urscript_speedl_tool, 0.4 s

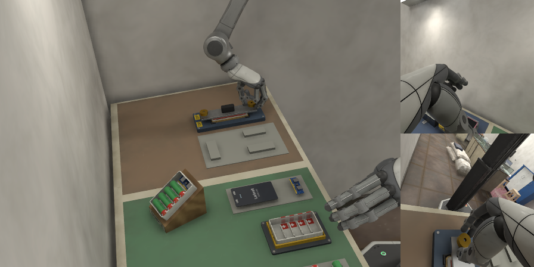R 85 894 1403, -1 100 0, 91 1 -41, 29, tips 14 25 134, 26 71 135, 7 69 136, -11 43 71. L 185 604 619, -80 59 13, 43 40 81, 104, tips 9 10 133, 25 -112 135, 7 -113 135, -11 -113 131. Base. Camera 944, -6 58 81, 99 10 0

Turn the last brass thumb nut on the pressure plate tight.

speedl(in_tool([0.003, 0.000, 0.000, 0.00, 0.00, -1.12]), a=5) # right
rq_move(202) # right
set_thumb([0.000, 0.000, 0.000]) # right
set_index([0.000, -0.015, 0.000]) # right
set_middle([0.000, -0.004, -0.001]) # right
set_ring([0.000, 0.000, 0.000]) # right
speedl(in_tool([-0.001, 0.000, -0.001, 0.00, 0.00, 0.00]), a=5) # left
rq_move(0) # left
set_thumb([0.000, 0.000, 0.000]) # left
set_index([0.000, 0.000, 0.000]) # left
set_middle([0.000, 0.000, 0.000]) # left
set_ring([0.000, 0.000, 0.000]) # left
set_base([0.000, 0.000, 0.000])
